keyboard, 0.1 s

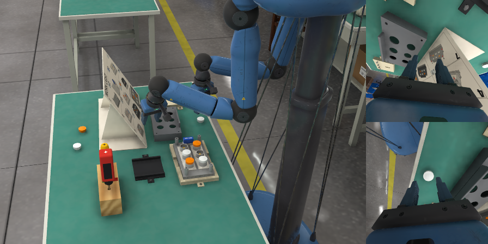R 90 1025 1638, 1 100 0, -75 0 -66, 46. L -123 983 1487, -19 90 39, -90 0 -44, 46. Base. Camera 1089, 1 56 83, 100 -1 0

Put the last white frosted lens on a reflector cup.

L> a4 r3 s21
